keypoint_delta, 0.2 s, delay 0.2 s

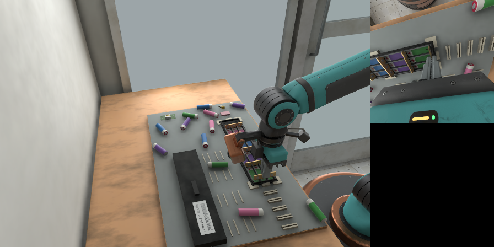R 199 597 568, 1 100 0, 19 0 -98, 1. Camera 648, -3 58 81, 100 6 0

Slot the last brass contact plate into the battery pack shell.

R502504500499501496497501505
